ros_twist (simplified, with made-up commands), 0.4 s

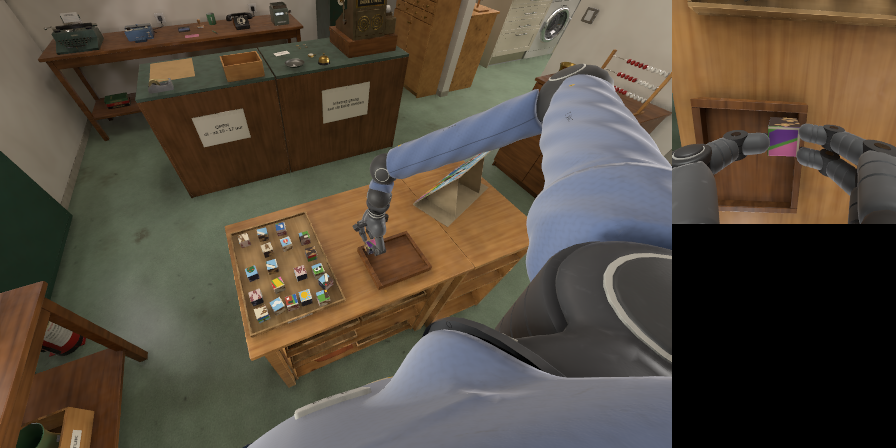R 613 -455 84, 1 0 -100, 99 -11 1, 32, tips 0 -28 159, 15 26 160, -15 26 160. Base. Head -28 50. Camera 124 -45 960, 56 -30 -77, -47 -88 0

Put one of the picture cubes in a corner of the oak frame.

twist: {linear: {x: 0.004, y: 0.002, z: -0.060}, angular: {x: 0.00, y: 0.00, z: 0.00}}
gripper: {position: 0.017}
thumb: {thumb_x: 0.000, thumb_y: 0.000, thumb_z: 0.000}
index: {index_x: 0.000, index_y: 0.000, index_z: 0.000}
middle: {middle_x: 0.000, middle_y: 0.000, middle_z: 0.000}
cmd_vel: {linear: {x: 0.000, y: 0.000}, angular: {z: 0.000}}
head: {pan: 0.00, tilt: 0.00}
